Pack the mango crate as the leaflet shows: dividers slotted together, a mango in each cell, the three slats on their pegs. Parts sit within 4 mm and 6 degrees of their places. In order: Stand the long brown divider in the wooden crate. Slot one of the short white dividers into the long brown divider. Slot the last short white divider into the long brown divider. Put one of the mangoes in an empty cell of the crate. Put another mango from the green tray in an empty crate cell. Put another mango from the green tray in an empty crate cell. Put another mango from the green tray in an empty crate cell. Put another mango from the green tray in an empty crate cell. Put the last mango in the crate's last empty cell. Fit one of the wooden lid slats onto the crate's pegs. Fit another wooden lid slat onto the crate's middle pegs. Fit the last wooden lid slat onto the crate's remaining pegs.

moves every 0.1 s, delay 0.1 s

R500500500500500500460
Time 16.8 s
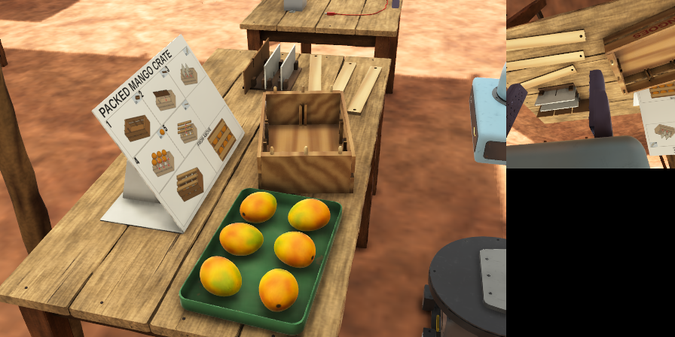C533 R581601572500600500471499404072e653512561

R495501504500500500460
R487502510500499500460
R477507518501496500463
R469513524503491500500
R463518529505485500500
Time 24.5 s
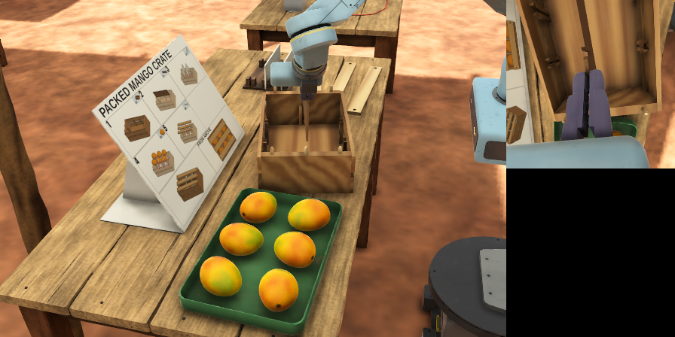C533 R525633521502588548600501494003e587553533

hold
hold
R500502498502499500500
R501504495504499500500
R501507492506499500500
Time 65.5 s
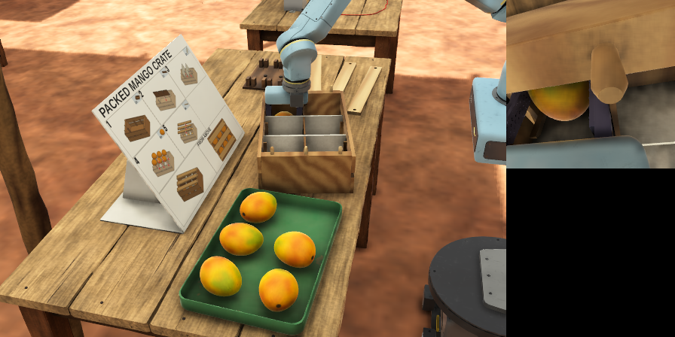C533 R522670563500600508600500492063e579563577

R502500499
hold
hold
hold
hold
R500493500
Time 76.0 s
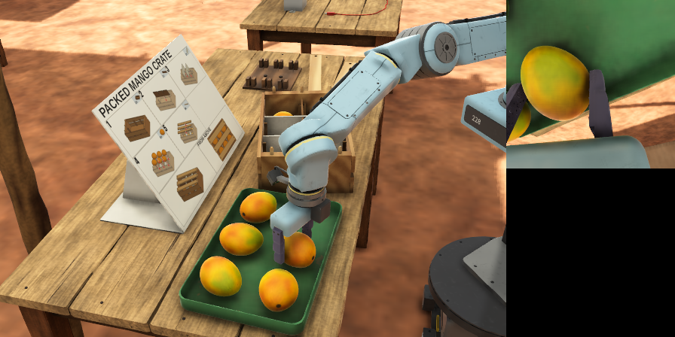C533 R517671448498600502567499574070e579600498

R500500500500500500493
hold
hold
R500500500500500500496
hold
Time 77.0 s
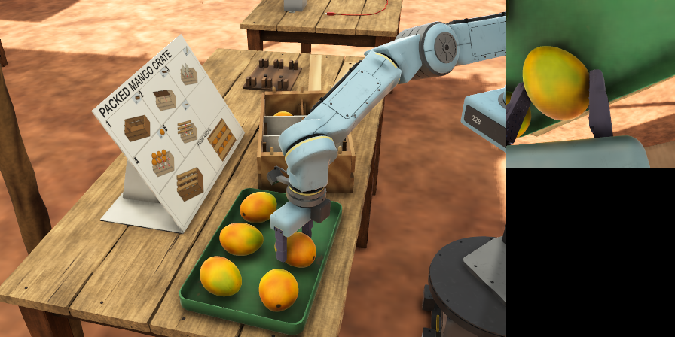C533 R517671448498600502567500574063e579600498

R500500500500500500509
R500500500500500500490
hold
R500500500500500500510
R500500500500500500490
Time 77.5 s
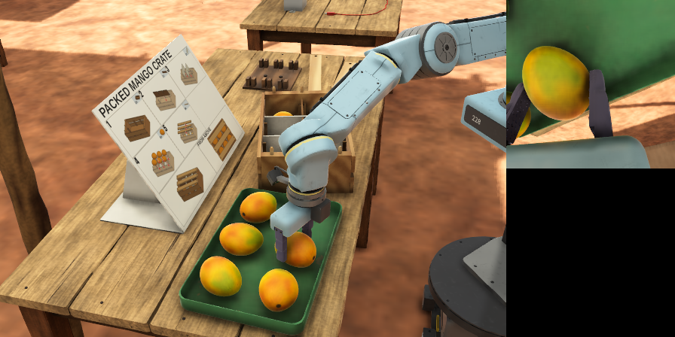C533 R517671448498600502567499574063e579600498

R500500500500500500497
hold
hold
hold
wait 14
R500500500500500500506
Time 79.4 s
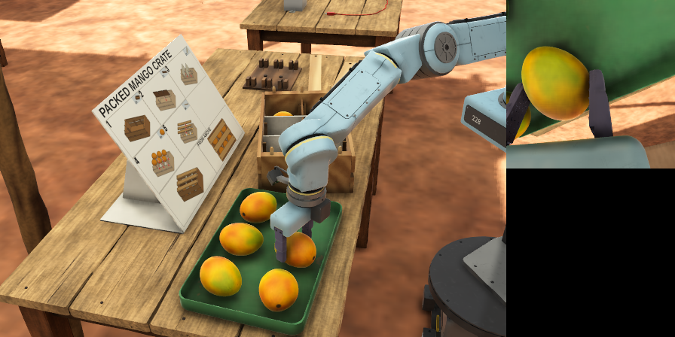C533 R517671448498600502567499574064e579600498

hold
hold
hold
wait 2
R500500499500500500493
hold
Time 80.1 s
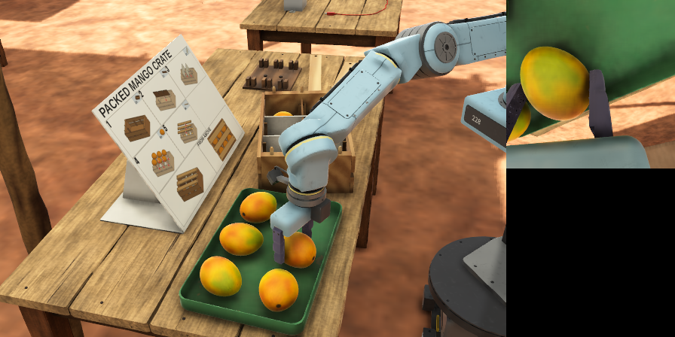C533 R517671448498600502567499574070e579600498

hold
R500501500500500500496
hold
hold
R500500501500500500496
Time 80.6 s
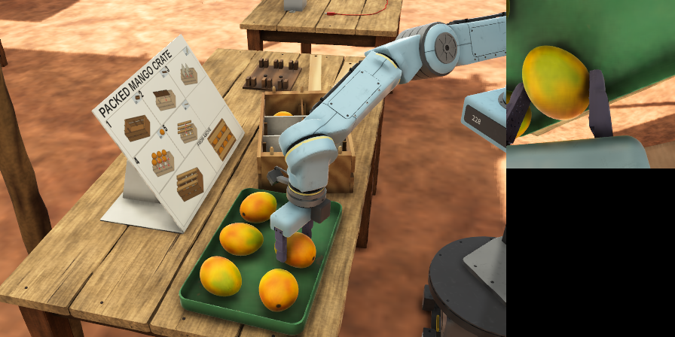C533 R517671448498600502567500574063e579601497

R500500501500500500490
hold
R500500500500500500510
hold
hold
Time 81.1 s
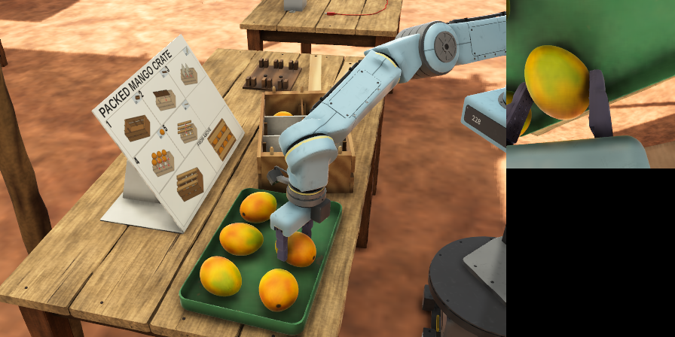C533 R517671448498600502567500574063e579600498

R500500500500500500495
hold
hold
R500500500500500500497
hold
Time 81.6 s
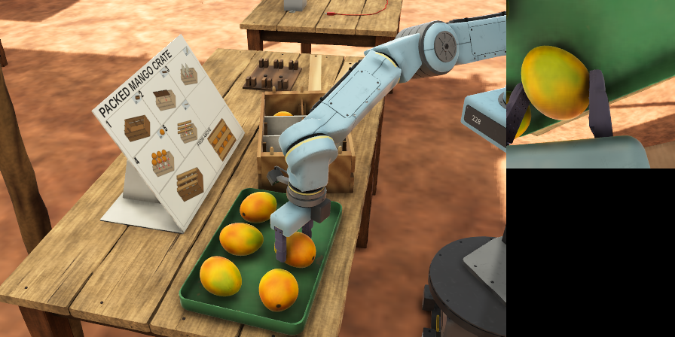C533 R517671448498600502567500574064e579600498

hold
R500500500500500500496
R500500500500500500509
R500500500500500500490
hold
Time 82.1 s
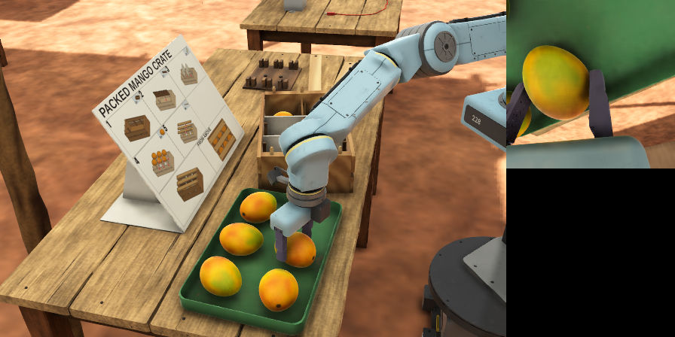C533 R517671448498600502567500574063e579600498

hold
hold
hold
R500500500500500500504
hold
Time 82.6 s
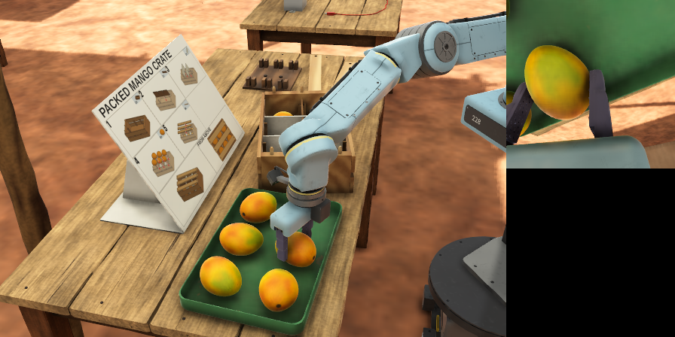C533 R517671448498600502567500574060e579600498

hold
hold
hold
hold
hold
R500500500500500500496
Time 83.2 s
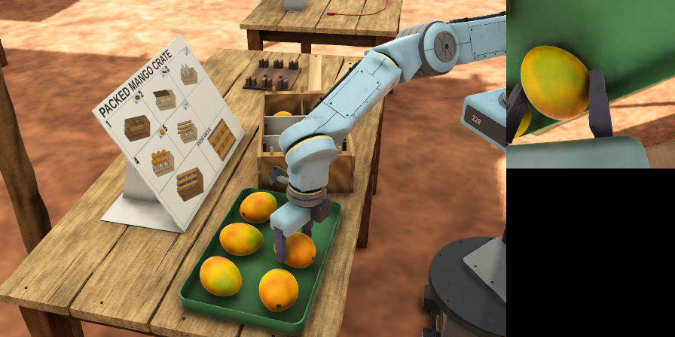C533 R517671448498600502567500574065e579600498

hold
hold
hold
hold
R500500500500500500490
R500500500500500500490
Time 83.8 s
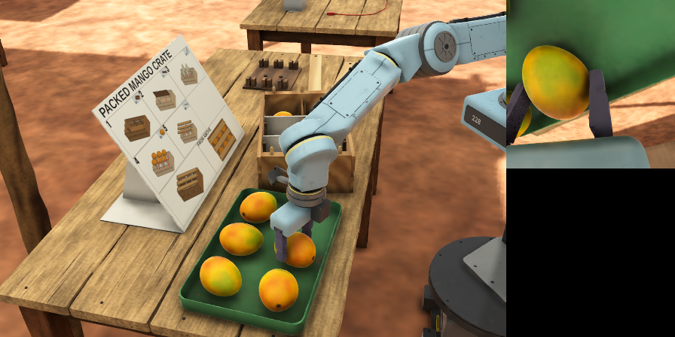C533 R517671448498600502567500574063e579600498

R500500500500500500490
R500500500500500500505
hold
hold
R500500500500500500496
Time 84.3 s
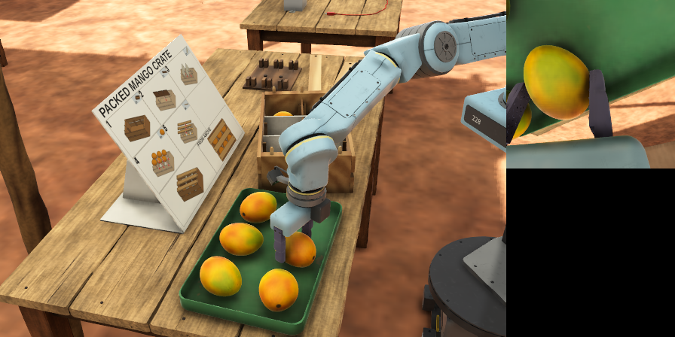C533 R517671448498600502567500574066e579600498

hold
hold
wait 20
R500498500
R500496500
R500493500
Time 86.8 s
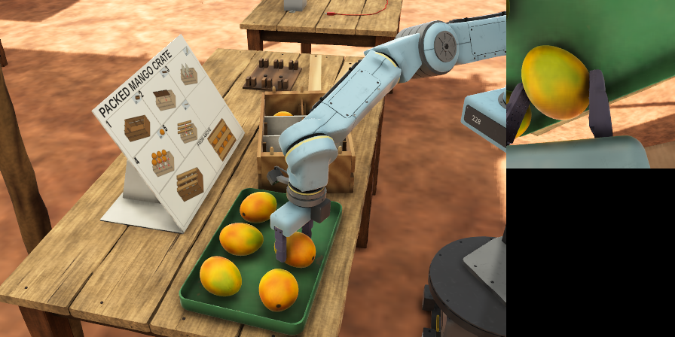C533 R517671448498600502567500574064e579600498

R500492500
R500494500
R500497500
hold
hold
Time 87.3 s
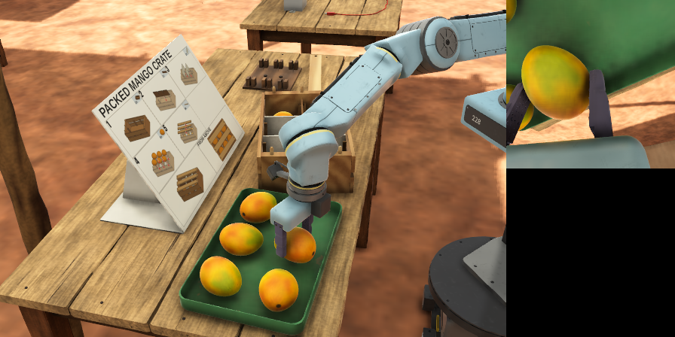C533 R517668448498600502567500574064e579598498

R500488502500501500500
R500476505500502500500
R500464515500505500500
R501460527500509500500
R501462541500513500500
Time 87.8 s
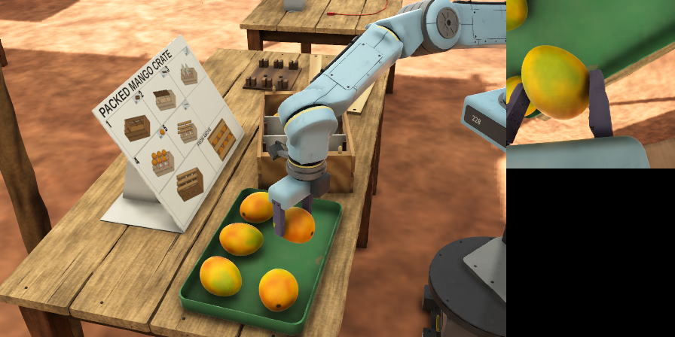C533 R517657453498600502572500570064e579590501

R501468551500515500500e500451545
R501475557500517500500
R502479559499518500500
R502484560499519500500
R502487561500519500500
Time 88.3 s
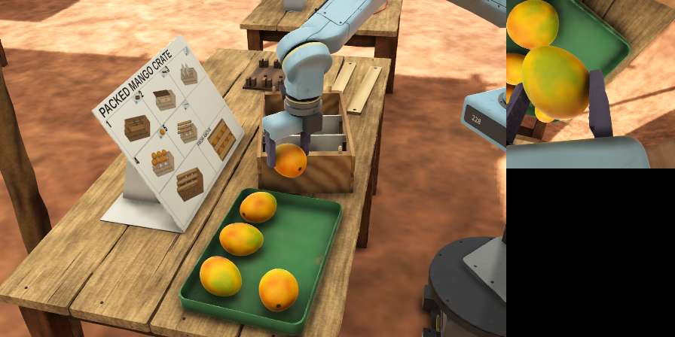C533 R518642482499600502590500544064e580564524

R502491562500519500500
R502493563500519500500
R501496562500518499500
R501499562500517499500
R501504560500515500500
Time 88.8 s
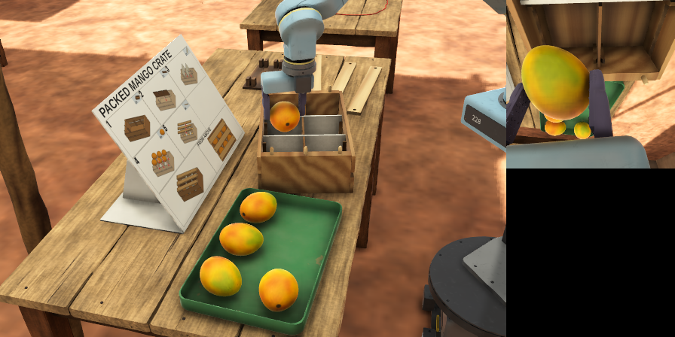C533 R520639516500600502600500510064e585551544

R501510556501512500500
R501519539501507500500
R501526520500504500500
R501526508
R500521502
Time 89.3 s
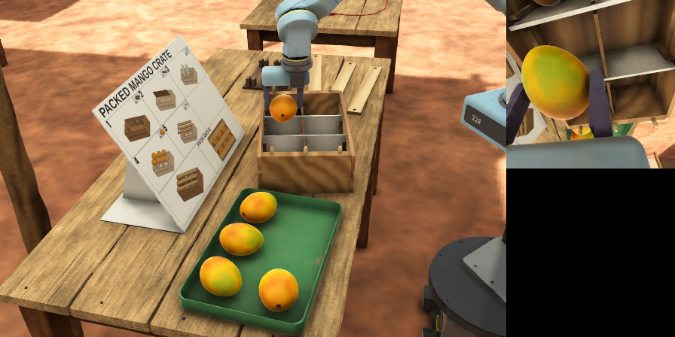C533 R520648538501600502600499493064e586551556

R500512500
hold
hold
R500504499
R499509500
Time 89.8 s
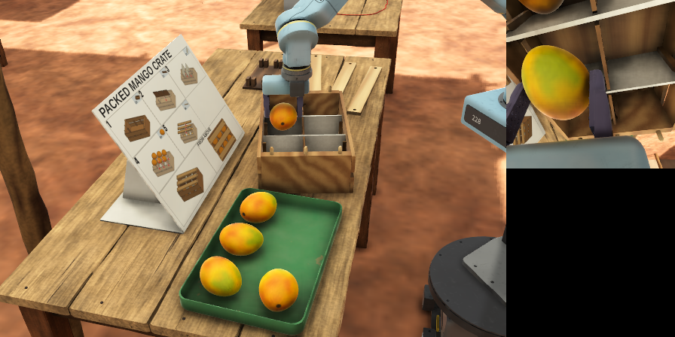C533 R520653538501600502600499493064e584554556

R499512500
R500512500
R502510500
R502508500
R501506500
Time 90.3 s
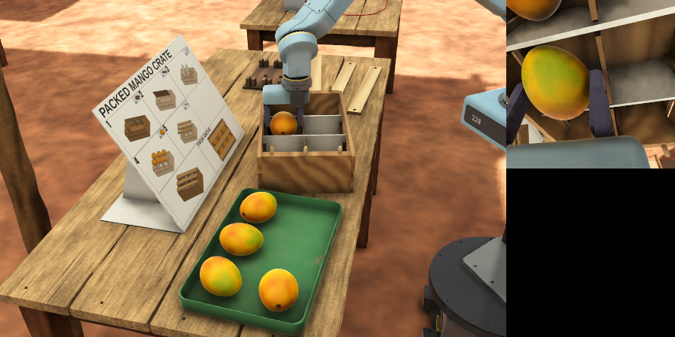C533 R521659538501600502600499493064e582557556

R500506500
R499505500
R499504500
R498502500
R498502500
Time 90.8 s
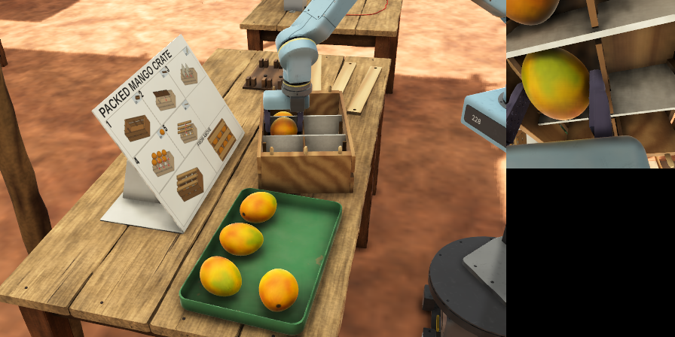C533 R520662538501600502600499493064e580559556

R498504500
R499506500
R500507500
R501508500
R501509500
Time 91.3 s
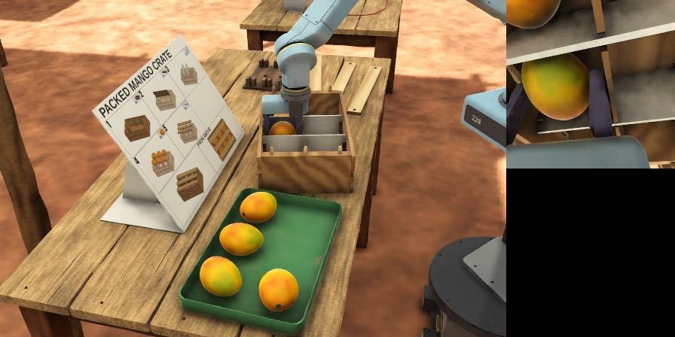C533 R520665538501600502600499493064e579561556

R501510500
R500509500
R500507500
hold
hold
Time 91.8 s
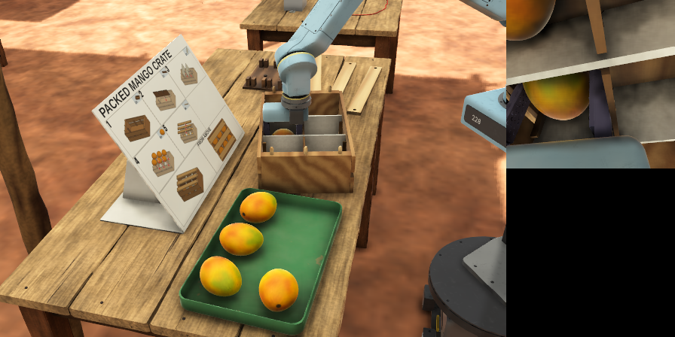C533 R520670538501600503600499493064e577564556

hold
R501500500500501500503
R502500500
hold
hold
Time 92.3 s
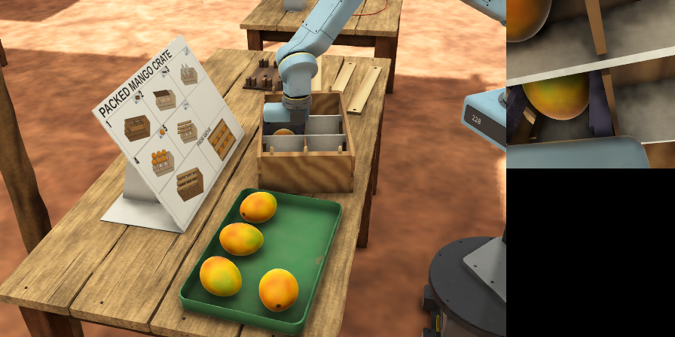C533 R521670538501600503600499492067e577564555

hold
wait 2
R500493500
R500485500
R500475500
R500469500
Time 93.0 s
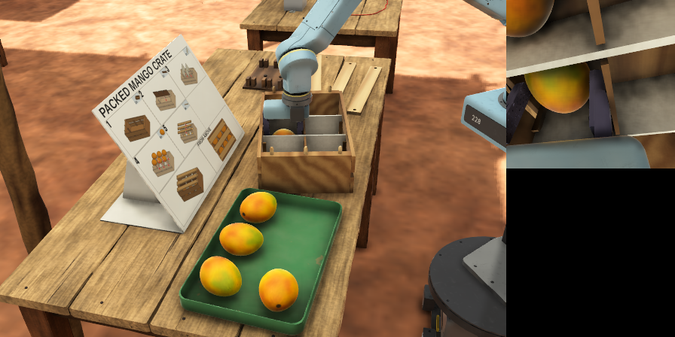C533 R521667538501600503600499493067e578562556

R500463496
R501460490500502500500
R502470477500513500500e510486487
R503482465500525501500e506492477
R503490461500530501500
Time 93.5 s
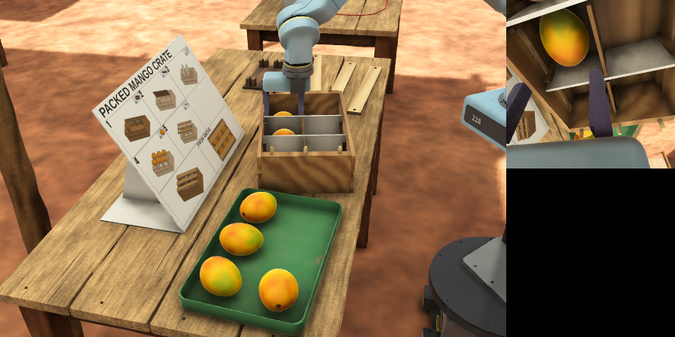C533 R521648533501600502599500484067e585552553

R503493464500532500500
R502495468500532500500
R502497469500532501500
R502497470500532501500
R502497471500532501500
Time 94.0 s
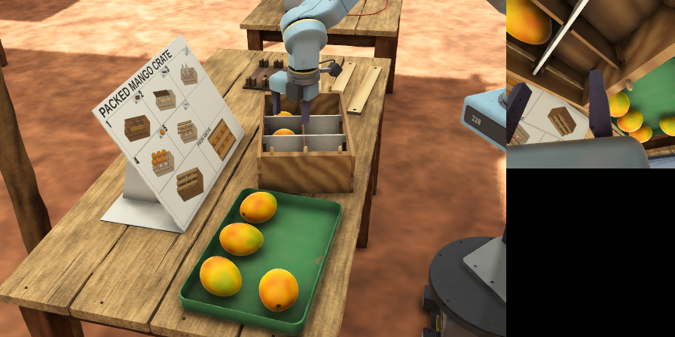C533 R522645514500600502572501431067e587550538

R502499472500532500500
R502499473500532500500
R502499473500532501500
R502499473500533501500
R502500475500532500500
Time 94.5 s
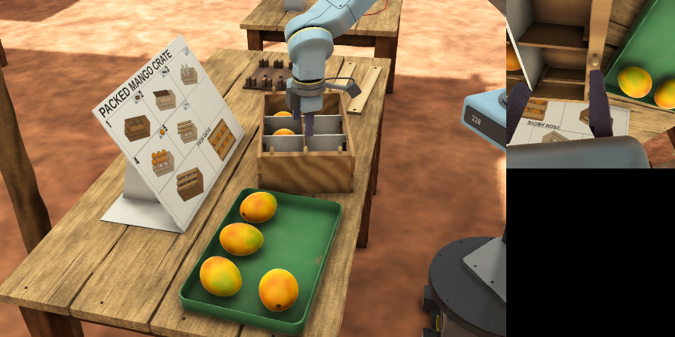C533 R523643498500600502519502402067e589552523

R501502475500532500500
R502502474500532501500
R502502473500532501500
R502503475499532500500
R501504475499532500500
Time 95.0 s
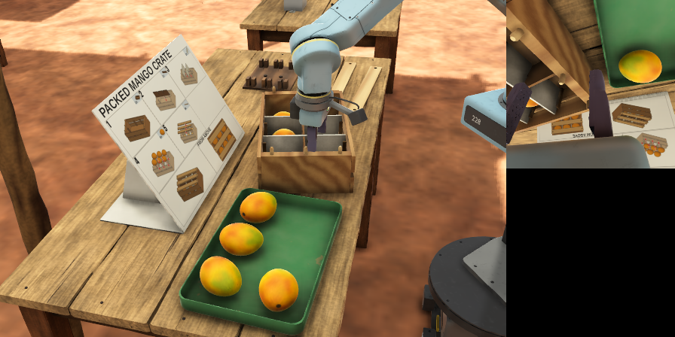C533 R524644484500600502459501409067e592555510

R501504474500532501500
R502506473500532500500
R502507473500532500500
R502509474500532501500
R502512473500532501500
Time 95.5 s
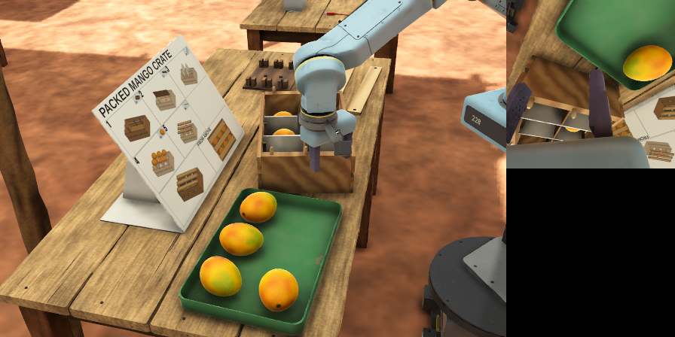C533 R525647469500600501413501450067e594563498

R502515473499532500500
R501520475499532500500
R501524477500531500500
R501529481500529500500
R501530487500525501500
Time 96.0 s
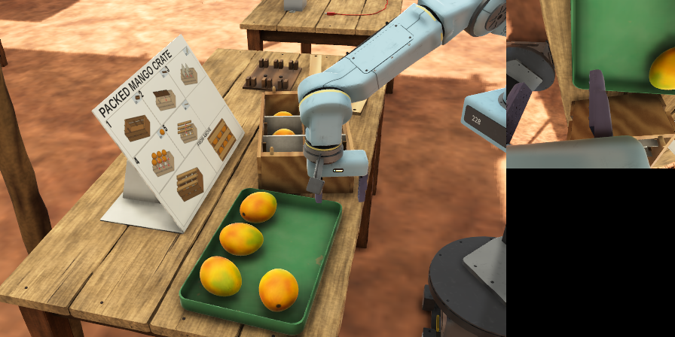C533 R526656455500600501400500509067e595576486

R500527494500517501500
R501522497499508500500
R500512500
hold
R500500500500500500500
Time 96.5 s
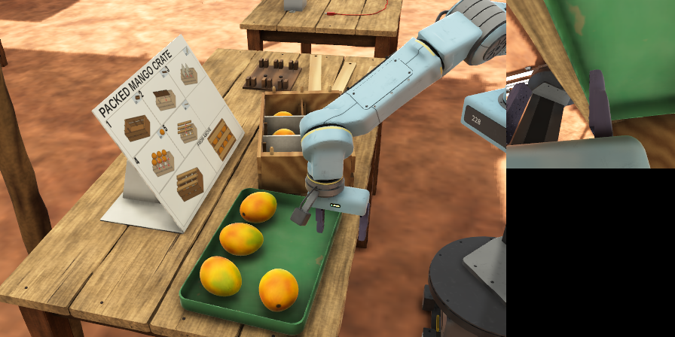C533 R526669451500600500406500535067e594585482

hold
R500501500500500500505
R500505498500499500500
R501510496500498500500
R501513497
R502512498
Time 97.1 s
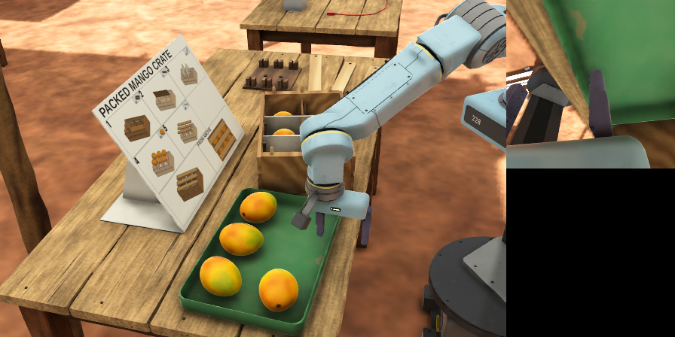C533 R526671450500600500406500534072e594587481

R503508499
R504504499
R505501500
R505501500
R505500500
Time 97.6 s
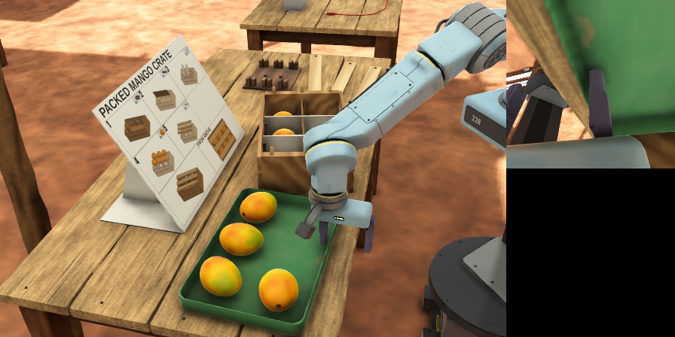C533 R528675449500600500406500533072e595588480

R504500500
R503499500
R501500500
hold
hold
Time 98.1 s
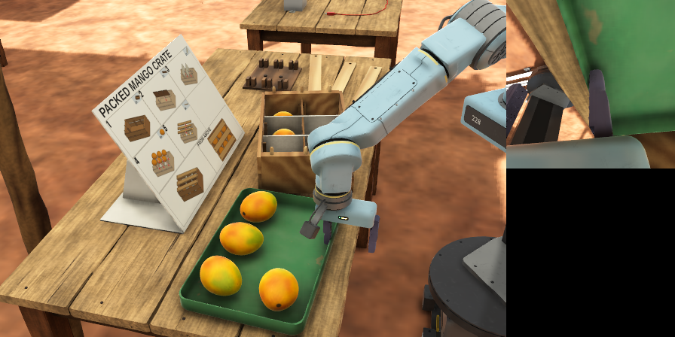C533 R529675450500600500406500534072e596587480

hold
hold
R502500500
R503500501
R505500501
R505500501
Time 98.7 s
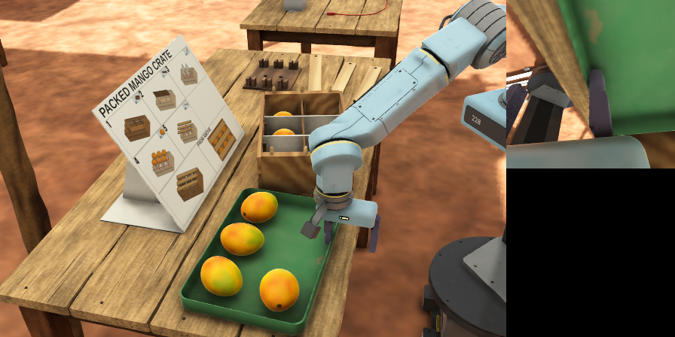C533 R530675450500600500406500534072e596586480

hold
hold
hold
R504500501
R508500502
R511500503
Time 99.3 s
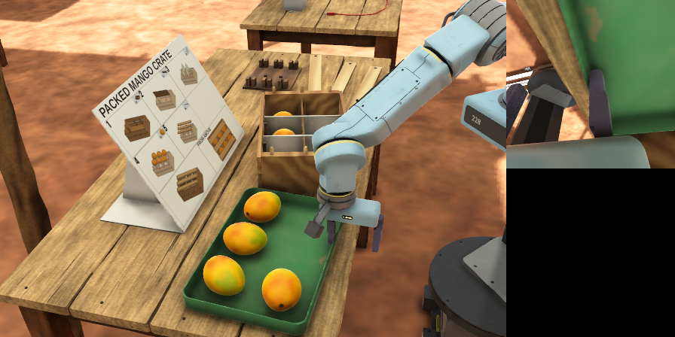C533 R532675450500600500406500534072e597584479

R512500503e505488500
R511500502e504490500
R508500501e504493500
R505500500
hold
